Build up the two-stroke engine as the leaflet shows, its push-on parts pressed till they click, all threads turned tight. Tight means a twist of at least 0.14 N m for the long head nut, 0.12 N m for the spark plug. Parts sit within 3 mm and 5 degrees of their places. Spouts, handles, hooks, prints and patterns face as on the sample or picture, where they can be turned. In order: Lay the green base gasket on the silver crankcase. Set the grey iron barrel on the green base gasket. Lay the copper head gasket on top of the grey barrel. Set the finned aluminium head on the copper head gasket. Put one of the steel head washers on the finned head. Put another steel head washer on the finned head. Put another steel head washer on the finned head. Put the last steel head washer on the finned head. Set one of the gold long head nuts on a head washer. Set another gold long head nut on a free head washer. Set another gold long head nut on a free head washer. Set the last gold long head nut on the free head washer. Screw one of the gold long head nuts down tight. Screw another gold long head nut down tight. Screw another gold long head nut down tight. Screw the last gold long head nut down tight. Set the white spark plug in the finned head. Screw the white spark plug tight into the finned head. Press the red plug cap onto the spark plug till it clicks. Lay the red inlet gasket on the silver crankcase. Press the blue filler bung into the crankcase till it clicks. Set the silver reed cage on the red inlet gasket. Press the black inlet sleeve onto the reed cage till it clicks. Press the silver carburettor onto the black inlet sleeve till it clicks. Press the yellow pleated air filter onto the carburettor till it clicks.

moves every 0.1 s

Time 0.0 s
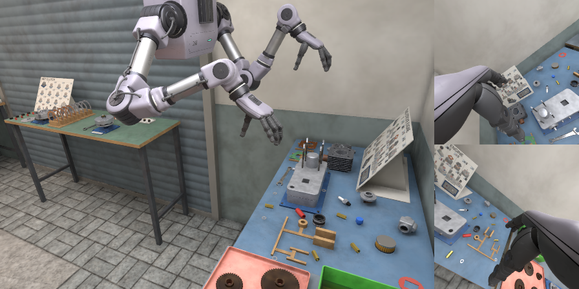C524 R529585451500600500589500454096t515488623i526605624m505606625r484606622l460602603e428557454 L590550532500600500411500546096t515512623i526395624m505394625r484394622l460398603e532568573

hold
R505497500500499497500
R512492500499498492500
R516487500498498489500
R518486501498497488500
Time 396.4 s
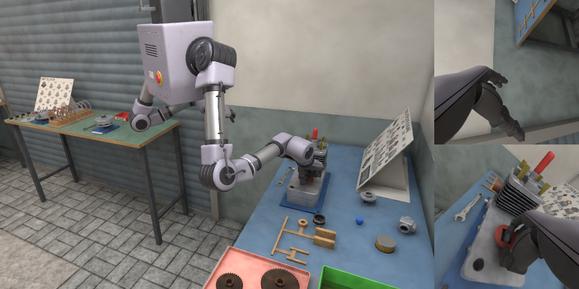C524 R580655488500600500565499576003t515533609i522555610m505545563r488543555l472540551e494606429 L501632615489574567403508475096t515512623i526395624m505394625r484394622l460398603e403605563

R500504500
R500504500
R500504500
R500504500
R500500500
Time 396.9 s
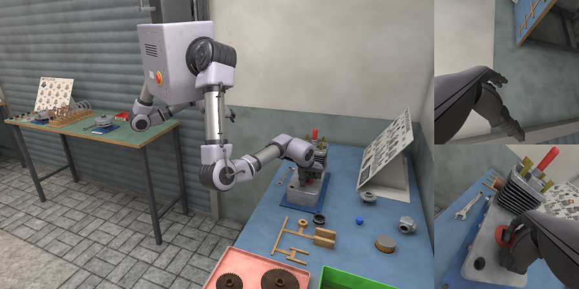C524 R580657488500600500565500576003t516533608i522556610m505545563r488543555l472540551e494606430 L501632615489574567403508475096t515512623i526395624m505394625r484394622l460398603e403605563

hold
hold
hold
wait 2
R499499500t502511495i499490494
Rt501504498i500496498
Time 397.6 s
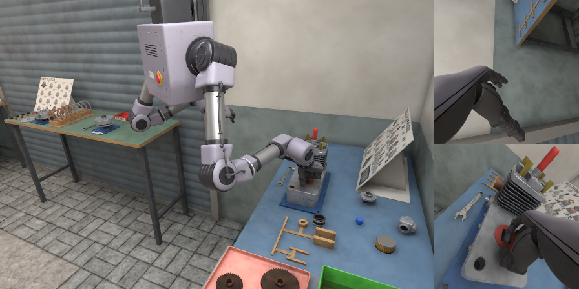C524 R580657488500600500565500576003t516533609i522555610m505545563r488543555l472540551e494606430 L501632615489574567403508475096t515512623i526395624m505394625r484394622l460398603e403605563

Rt500499500i500501500
hold
Rt500498500
Rt500498500i500504500m500499502r500499502l500499502
Rt500495500i501508500m500499506r500498506l500499504
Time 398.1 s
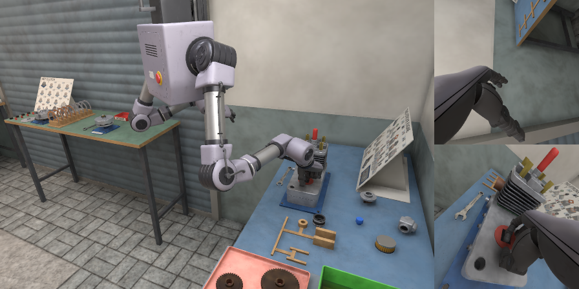C524 R580656488500600500565500576005t516531609i522557610m505545563r488543556l472540551e494606430 L501632615489574567403508475096t515512623i526395624m505394625r484394622l460398603e403605563

Rt500495500i501508500m500498507r500497507l500499504
Rt500497500m500499507r500498506l500499505
Rt500499500m500500505r500499505l500499504
Rt500501500m500501504l500499504
hold
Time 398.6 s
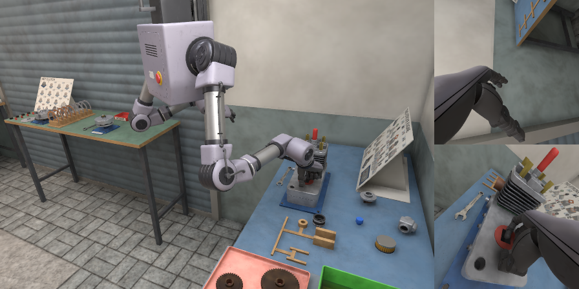C524 R580656488500600500565500576012t516527608i523565610m505543573r489540565l473538558e494606430 L501632615489574567403508475096t515512623i526395624m505394625r484394622l460398603e403605563

Rr500500501
R500498500
R500488500
R500479500
R501483500
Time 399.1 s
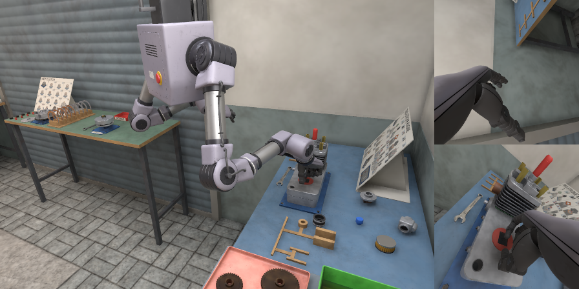C524 R580652488500600500565500576012t516528608i523565610m505544574r489540566l473538559e495605428 L501632615489574567403508475096t515512623i526395624m505394625r484394622l460398603e403605563

R500494500
hold
hold
hold
Rt500497504i500504505m500500504
Rt499487512i501517514m500504522
